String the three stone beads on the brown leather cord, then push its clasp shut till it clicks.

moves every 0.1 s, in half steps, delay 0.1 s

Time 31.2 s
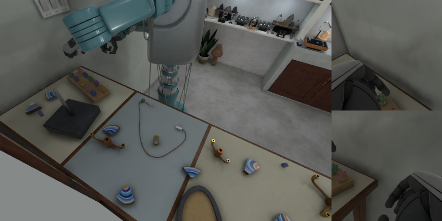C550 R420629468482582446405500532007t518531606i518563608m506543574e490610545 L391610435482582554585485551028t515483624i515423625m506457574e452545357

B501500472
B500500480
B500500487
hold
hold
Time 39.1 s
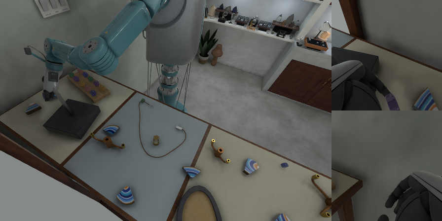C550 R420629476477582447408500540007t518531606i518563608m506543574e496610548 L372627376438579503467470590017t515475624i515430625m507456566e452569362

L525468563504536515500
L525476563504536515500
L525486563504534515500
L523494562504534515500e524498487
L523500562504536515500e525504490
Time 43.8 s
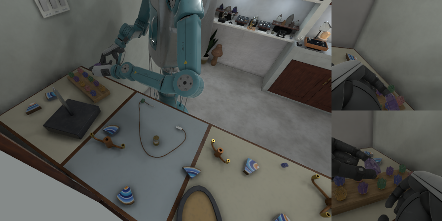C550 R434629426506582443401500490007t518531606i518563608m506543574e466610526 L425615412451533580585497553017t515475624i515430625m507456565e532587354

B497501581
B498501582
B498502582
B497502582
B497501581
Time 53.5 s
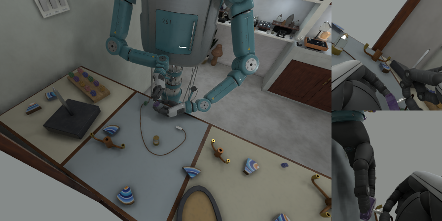C550 R494634375457567440524445420000t518536606i519553608m507544568e441607452 L500638374414516549550501587017t515475624i515430625m507456565e604599407

R505508498
hold
hold
hold
Rt500501500i500499500
Rt501500500i500499500
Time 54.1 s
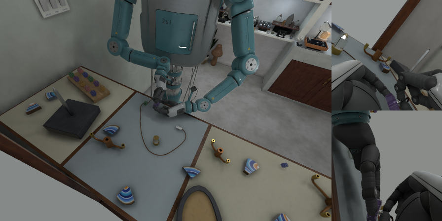C550 R495636375457568440524445420000t518536606i519553608m507544568e442607452 L500638374414516549550501587017t515475624i515430625m507456565e604599407

Rt500499500i500501500
Rt500498500i500502500
Rt500497500i500503500
Rt500493502i499509500m500500502
Rt500496501
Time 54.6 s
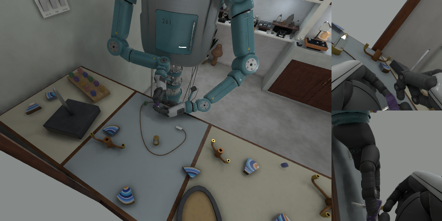C550 R495636375457568440524445420000t518535606i519554608m507544568e442607452 L500638374414516549550501587017t515475624i515430625m507456565e604599407

Rt500498500m500500505
hold
Rm499500504
R497492501
R494478504
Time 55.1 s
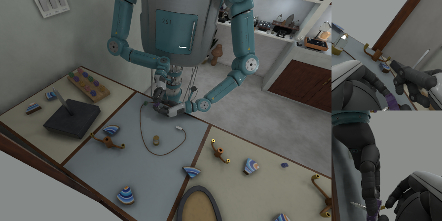C550 R495636375457568440524445420007t518531606i518562608m507543573e442607452 L500638374414516549550501587017t515475624i515430625m507456565e604599407

R489470508504502493500
R486472511506506483500
R484480514509510473500e484498510
R484486514510512469500
R487490514512512470500 L497500501500500496500
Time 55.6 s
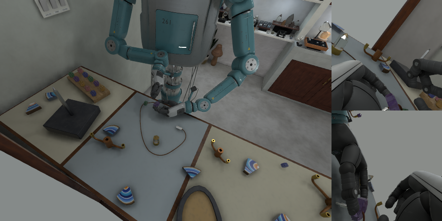C550 R492630378465576446512446417007t518531606i518563608m506543574e438607454 L500638374414516549550501587017t515475624i515430625m507456565e604599407

R487492514512512470500 L494498504496500489500
R486492515513512469500 L488494505494502479500
R486494515513512469500 L482492509492504471500
R486494515511512468500 L478492509490504466500
R485494513511512468500 L477494511488504465500
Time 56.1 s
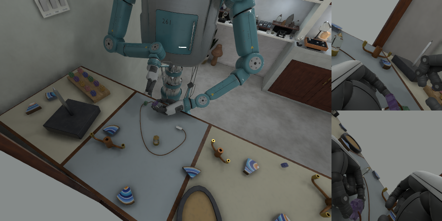C550 R489629382481588457491455411007t518531606i518563608m506543574e436607458 L498638375418529549551497586017t515475624i515430625m507456565e606594402

R485494513513512469500e484496514 L480494510488504465500
R484494514512512470500e482494514 L481494511488504465500
R486494515512512470500e483496516 L482498509489504463500
R486496515513512469500 L483502507489504463500
R486494515511512468500 L486502506489504463500e425410448
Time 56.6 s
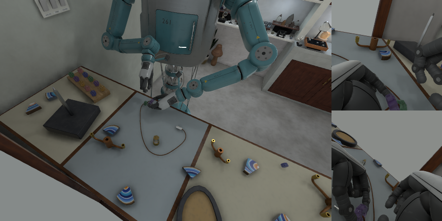C550 R486627386506595469468473409007t518531606i518563608m506543574e431606464 L492638378436560547551489585017t515475624i515430625m507456565e595568379

R486496515510512469500 L486502506489504463500e421418461
R486496515512512470500 L486504506489506463500e416424472
R485496513512510470500 L486504506489506463500e410428483
R486496511510510474500 L483504507491504469500e416442495
R490496511508508479500 L482504509494502477500e430460502
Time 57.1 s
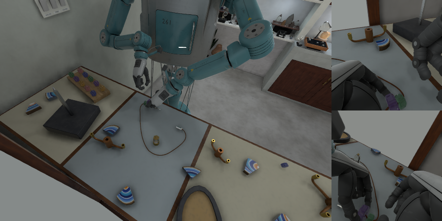C550 R484626390528593477455492411007t518531606i518563608m506543574e427605469 L490640380458580542550482585017t515475624i515430625m507456565e578552373

R495498506504504487500 L482504509496502485500e449482504
L482506509
L488506507498500499500
L493502505
hold
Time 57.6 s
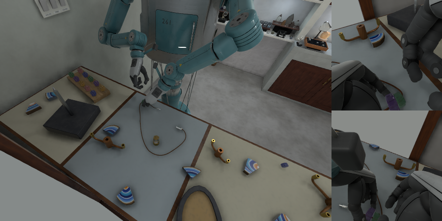C550 R482625392537590479451500413007t518531606i518563608m506543574e425604472 L486641382468586539549479585017t515475624i515430625m507456565e567548374

hold
R500500500
Lt501496499i501505499m500499500
Lt500499500i500502500m500499500
Lt500501500i500499500m500501500
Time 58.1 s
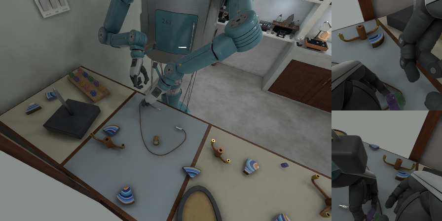C550 R482625392537591479451500413007t518531606i518563608m506543574e425604472 L485641382468586539549479585018t515475624i515430625m507456565e567548374

Lt500501500i500498500m500501500
Lt500502500i500498500
Lt500502500i500498500
Lt500503500i500498500
Lt500503500m500500503
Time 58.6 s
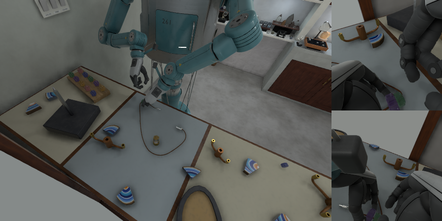C550 R482625392537591479451500413007t518531606i518563608m506543574e425604472 L485641382468586539549479585021t515478624i515427625m507457565e567548374

Lt500503500m500500506
Lm500500506
L500498500i500499500m500500506
L500484500e510494498
R501502498 L505468498500498500500e522488495
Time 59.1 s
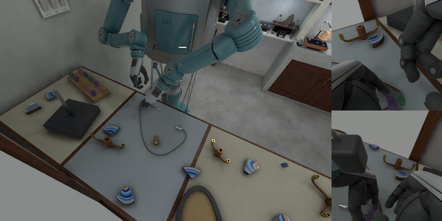C550 R482625392537591479451500413007t518531606i518563608m506543574e425604472 L486641382468586539549479585025t515481624i515425625m507457572e567548374

R508510493501498498500 L527464486498488499500m500499501e550498493
R518520486499494497500 L553472473498478499500e572504493
R532532476498490495500 L577486462499468497500
R543542467496486494500 L585494457497464496500
R544546464495486491500 L588498456495462497500
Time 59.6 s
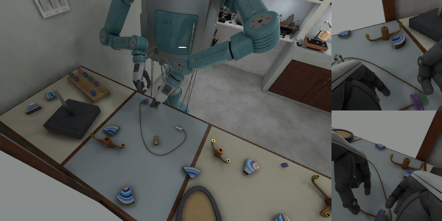C550 R488631388541589481456501410007t518531606i518563608m506543574e427605470 L498634375463587531532480593026t515481624i515425625m507456574e581548373

R541544467497486492500 L589500454495462497500
R532534476498488495500 L587500454496462498500
R521522484497492496500 L586500455496462498500
R511512492 L588500456497462496500
L588500456497462496500
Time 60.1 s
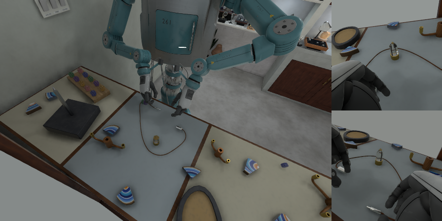C550 R496640381547587483465500406007t518531606i518563608m506543574e432607466 L521634362457589514498484599026t515481624i515425625m507456574e602551376

L586500455496462498500
L586500455495462497500e557516530
L587500454495460496500e549514528
L587500454495460496500e540500522
L585500454495462497500
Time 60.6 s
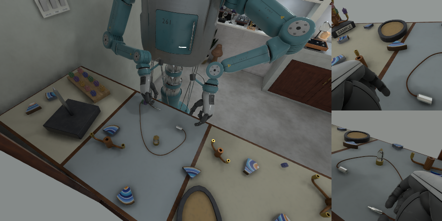C550 R496640381547587483465500406007t518531606i518563608m506543574e432607466 L544634349457590495463487592026t515481624i515425625m507456574e617553383

L585500454495462497500
L586500455496462498500
L586500455497462496500e522496515
L585500454497462496500e515492510
L585500453495462496500e512494508
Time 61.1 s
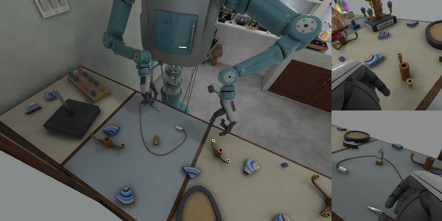C550 R496640381547587483465500406007t518531606i518563608m506543574e432607466 L567634337464591478433491574026t515481624i515425625m507456574e626553388

L585500454495462497500e510498507
L585500454495460497500e508500506
L585500454496460498500e502500501
L585500454497462496500e498500499
L585498453495462496500e496502498
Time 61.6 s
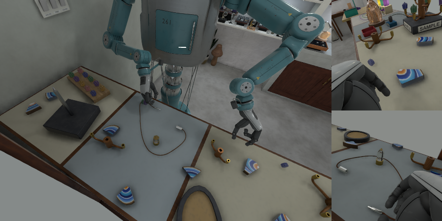C550 R496640381547587483465500406007t518531606i518563608m506543574e432607466 L593634322478590463410496543026t515481624i515425625m507456574e628552390

L584500452495462496500e488504492
L583500454495462497500e484506488
L583498454495462497500
L582498455496462498500
L577500457497464496500
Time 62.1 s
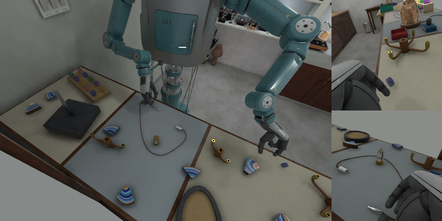C550 R496640381547587483465500406007t518531606i518563608m506543574e432607466 L616634309495589455400499509026t515481624i515425625m507456574e624554387

L559500466497472496500
L540500477497482496500
L521498488
hold
L500500500500500500500
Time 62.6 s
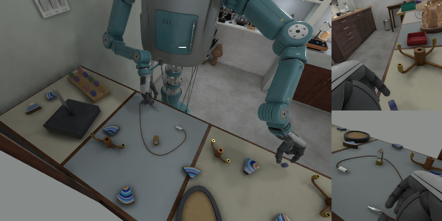C550 R496640381547587483465500406007t518531606i518563608m506543574e432607466 L625634304503588453400500494026t515481624i515425625m507456574e619557385

L500500500
hold
R501506494 L506506501i500501500
R505516485 L518518500t501492499i501507499
R508526475 L523528498500498500500t500498500i500502500
R510534471e512502479 L521534499t500495500i500504500
R507532477500498500500 L515532501t501486497i501514497m500500498
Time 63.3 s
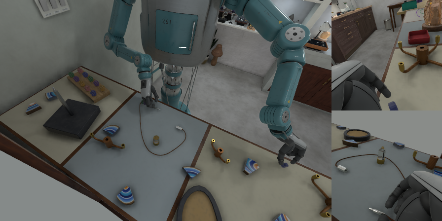C550 R497644377547587483465500406007t518531606i518563608m506543574e434608464 L629638304503589454400500493020t515477624i516429625m507456574e618559385

R503526488 L509526500t500498500i500502500m499500500
R501518498 L503518499t500504501i500496501
Lt499509502i499491502
Lm500500501
Lt500502500i499499500
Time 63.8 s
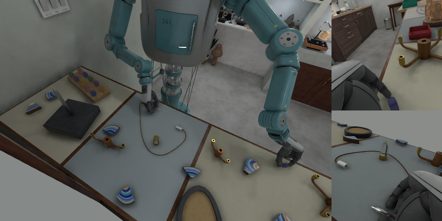C550 R498648375547587483466500406007t518531606i518562608m506543574e436608462 L631643304503588453400500493020t515477625i516429626m506456574e615563385

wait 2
L500500500
Rt499505500i500495500 Lt500494500i500506500
hold
Li500506500
Ri501495500 Lt500495500i500506500
Ri501495500 Lt500496500i500506500
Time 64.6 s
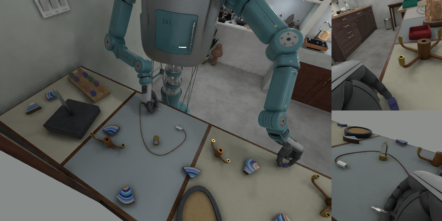C550 R498648375547587483466500406000t518535606i518558608m506543574e436608462 L631643304503588453400500493013t515473624i515434626m506456574e615563385

Rt500501500i501495500 Lt500496500i501506500
Rt500502500i500495500 Lt500497499i501504499
Rt500503500i499500500 Lt500493498i501507498m500500497
Rt500499500i499500500
Rt500501499i500498499m500500499 Lt501491498i501508498m500500497
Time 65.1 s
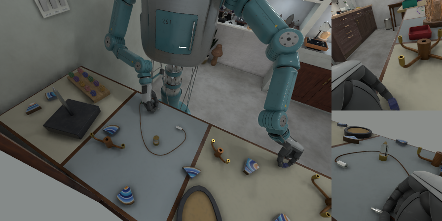C550 R498648375547587483466500406000t518537606i519553608m506543574e436608462 L631643304503588453400500493010t515472625i516437626m506456574e615563385

Rt500502499i501496498m500500497 Lm500500497
Rt500502499 Lm500500497
R499496502t500503498i501496498m500500497 L497492501497502501500
R499486502m500500497 L494480504m500500497e517478502
R500478500496500507500t500503499i500497499m500500497 L480478513497510505500
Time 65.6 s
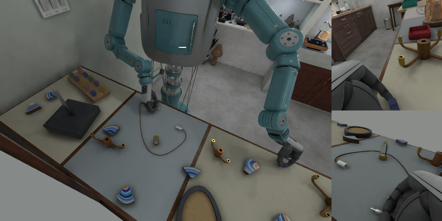C550 R498648375547587483466500406000t518536606i519553608m506543571e436608462 L630642304503588453400500494010t515471625i516437626m506456569e616562385

R501476498496498518500t500502499i500498499m500500497 L457488524495522511500
R502478496493498528500 L439498533491530514500m500500497
R503480495493496532500 L432502538490532515500
R500482496492496534500 L430502539492532516500
R499482497492496534500 L431500537492532516500e537504534
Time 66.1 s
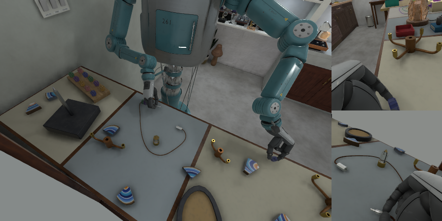C550 R498642374529594480469489406000t518536606i519553608m506543567e439608458 L616639311483584449402490516010t515471625i516437626m506456565e630556392

R499482497491496536500 L431502536490532515500e533512536
R502484496491496536500 L433502536489532517500e531518537
R502486496491496536500 L431502536489532517500e526520537
R502484496492496534500 L431502536490534515500e523522536
R502486496492498534500 L431502536490534515500e517522533
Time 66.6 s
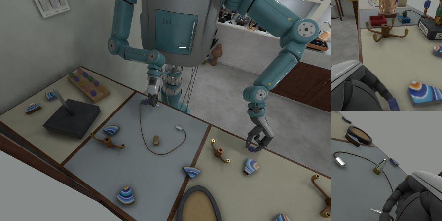C550 R496638373498596473479473406000t518536606i519553608m506543567e444608452 L596639321456575451413479545010t515471625i516437626m506456564e637561402

R502486496492498534500 L431502536490532515500e515522529
R499486497491496536500 L431502536489532517500e511524528
R499486497491496536500 L432502534489532517500e507528528
R500486496492496534500 L432502534490532515500e503530526
R502488496491496531500 L430502535490534515500e499532524
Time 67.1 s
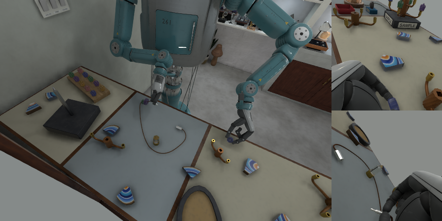C550 R495634372472590466491462408000t518536606i519553608m506543567e447607448 L579639330435564460432474568010t515471625i516437626m506456564e639566408

R499490497493496528500 L430504535492534516500e498536523
R499492497496498522500 L431502533490532515500e493540523
R500496500497500514500 L431502533489532517500e489542523
L429502532489532517500e484544523
R500500500499500502500 L431502533490532515500e479546521
